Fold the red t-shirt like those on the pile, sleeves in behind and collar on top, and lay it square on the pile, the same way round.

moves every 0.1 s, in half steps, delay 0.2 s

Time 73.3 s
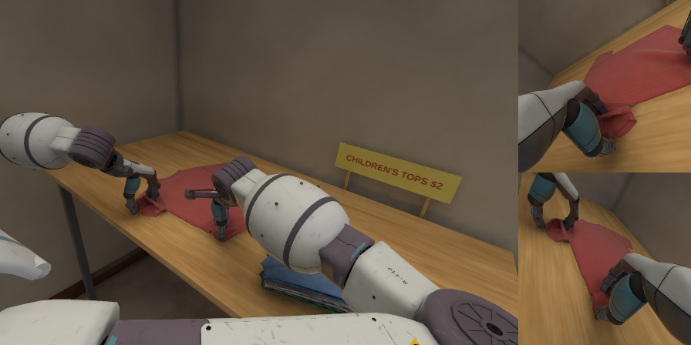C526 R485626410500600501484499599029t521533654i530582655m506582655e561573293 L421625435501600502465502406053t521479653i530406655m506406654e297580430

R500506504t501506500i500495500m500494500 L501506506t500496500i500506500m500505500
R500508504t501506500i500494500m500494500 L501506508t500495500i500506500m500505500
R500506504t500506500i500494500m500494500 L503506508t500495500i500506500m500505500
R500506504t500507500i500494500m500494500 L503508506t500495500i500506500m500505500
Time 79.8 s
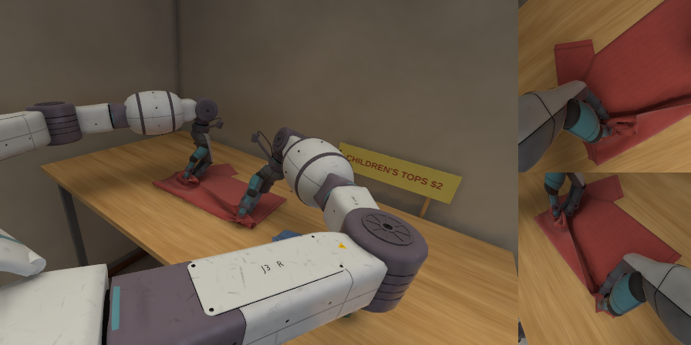C526 R500622426456565438495567574000t520545654i531565655m506566655e550571329 L446621478456565438467424444000t523452654i531433654m505440654e361570443

hold
hold
hold
hold
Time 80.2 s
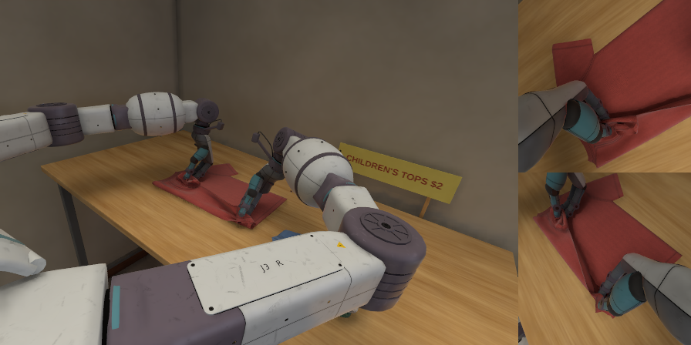C526 R500622427456564438495568573000t520545654i531565655m506566655e549571330 L446621478455565438467424444000t523452654i531433654m505440654e362571443

R500500500500502500500t504532487i498482492 L500500500498500500500
R500498500502502500500t503522492i498490496m500496497 L498500498
R500498500504500498500t502504497i499504499m500506499 L498502496
R500498500504500496500t501493499i499513501m500512500 L498500496500498500500
R500498500506502495500t501491499i500513500m500512500 L498500496
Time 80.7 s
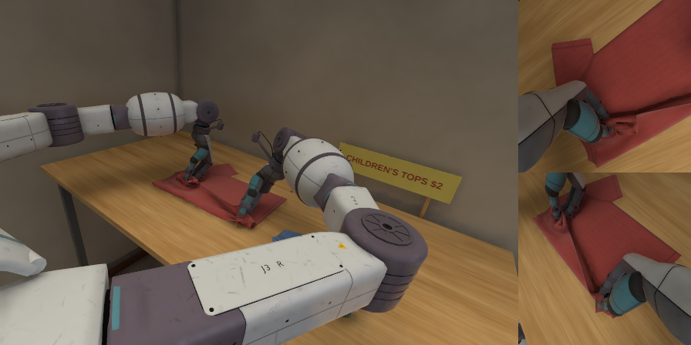C526 R500622427455565439496567574000t520546654i530566655m506567655e550571329 L446621478455564438467423445000t523452654i531433654m505440654e362571443

R500498500505502493500t500490500i500510500m500509500 L496500496
R502500500507502493500t500496501i500503500m500507501e505488493 L498502496
R502502502507502491500m500506501 L498502496
R504502504509504489500t500501500i500499500
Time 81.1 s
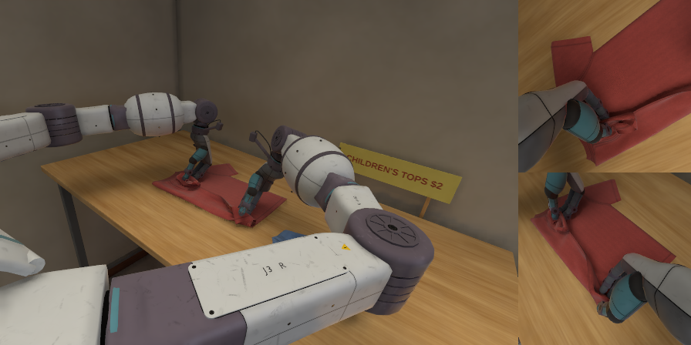C526 R500621427458569442499564577021t521537653i530579654m506577653e550570328 L446621477456564438467424445000t523452654i531433654m505440654e361571443

R507504507511504489500 L498500498
R509504507511504487500i500499500 L498500496
R509504509513506487500m500502501
R507502509513506487500m500502502 L500500498
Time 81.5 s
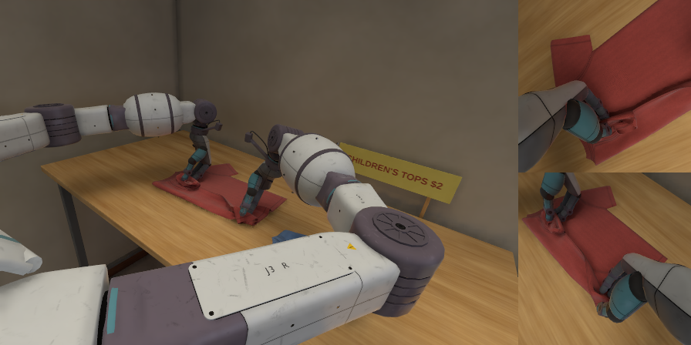C526 R502622428462577448506558581021t521538653i530579655m506580654e552567325 L445622476456564437467423445000t523452654i531433654m505440654e360572443

R509502511513506487500 L500500498
R511500511513506487500
R511500513515506486500m499501501
R511498513515504486500m499500500
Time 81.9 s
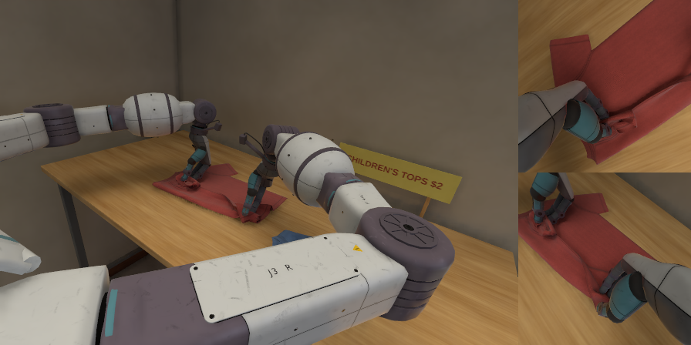C526 R504623431469585457515549586021t521538653i530578655m506580655e553566323 L445622475456564438467423445000t523452654i531433654m505440654e359572443

R514498515515504486500e505486489
R514498515515504488500m500499500
R514496515515504488500m500498499 L498500498
R511498511515506488500
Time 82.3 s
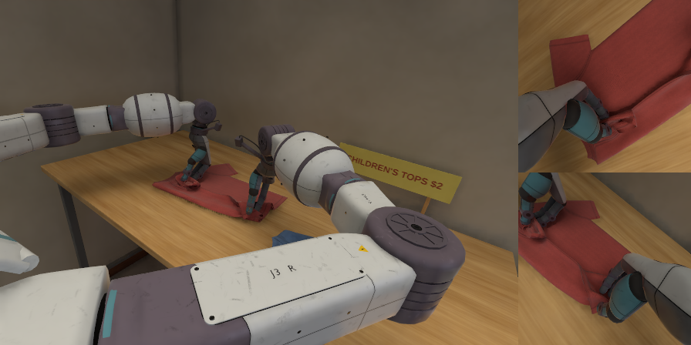C526 R507623434476591467523538590021t521538653i530578655m505580655e554564321 L445622476456564437467423445000t523452654i531433654m505440654e359572443

R509496509513506489500 L500500500
R509490507513504489500
R507484507515504488500
R507478505515504488500
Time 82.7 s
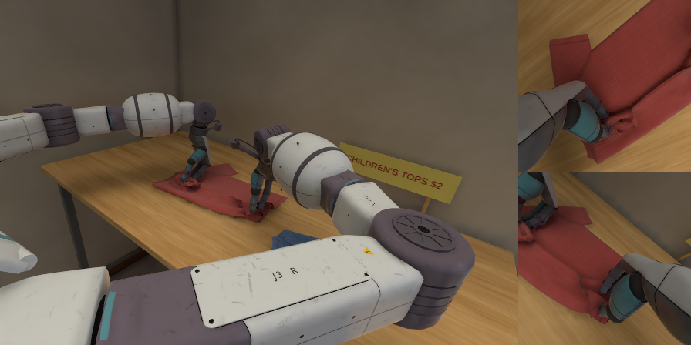C526 R510622437483596477529527592020t521538653i530578655m505578654e555563318 L445622475456564437467423445000t523452654i531433654m505440654e359572443

R507472505513504489500
R504468504513504491500
R504468504513502491500e505482487
R502480502
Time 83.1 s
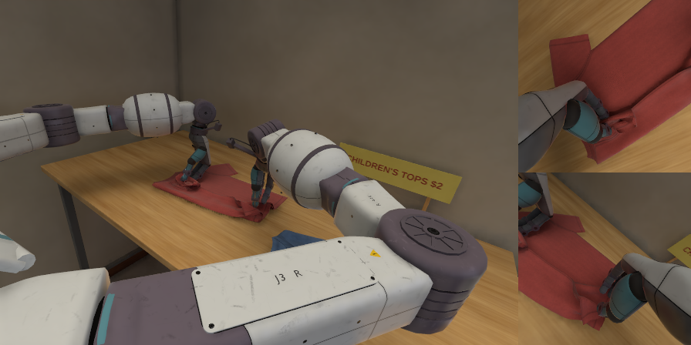C526 R512617439491599488534514593020t521538653i530578655m505578654e556561316 L445622475456564437467423445000t523452654i531433654m505440654e359572443

R500492500502500498500 L500500500
hold
hold
hold
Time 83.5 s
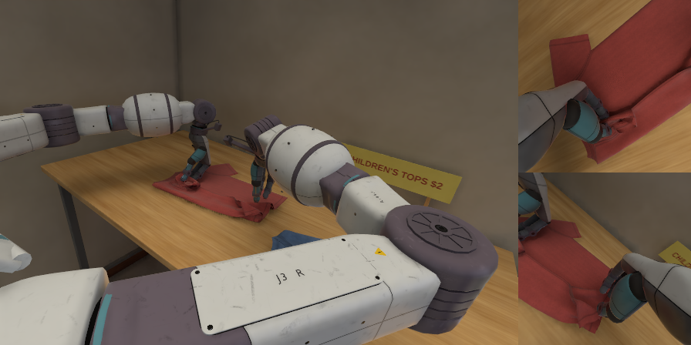C526 R512613439494600493535509593020t521538653i530578655m505578654e556559314 L445622475456564437467423445000t523452654i531433654m505440654e359572443

R498502496502494500500 L500498500t502472489i498516493m501506496
R495502494504488498500 L500498500500500498500t500488494i499503497m500494499
R495502492506484497500 L500496500502500498500t499511499i499486500m500477501
R495502492506484497500 L500496500t499524500i499484500m500472501
R497504490504484500500 L500496500502500498500t499527501i499478501m501476501
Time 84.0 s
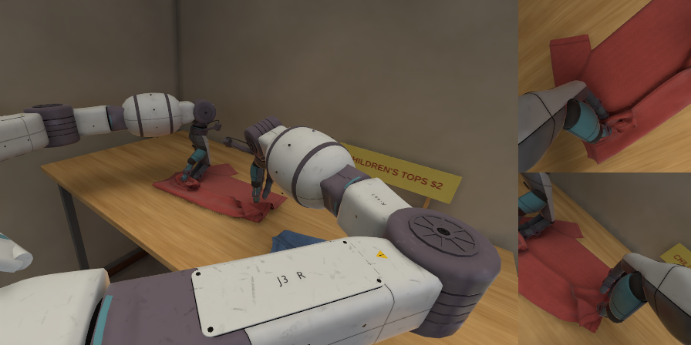C526 R512614439495600494531507595020t521538653i530578655m505578654e557560313 L445621475456564437467424445000t522452653i530431654m506438653e359572443

R495504490502482500500 L500500500t500515500i500487500m501478501
R495506492502480500500 L500504502502500500500t500504500i500494500m501480502
R495506494504480500500 L500506502i500497500m500481502
R497506494504480500500 L500506502500502498500m500482503e494494501
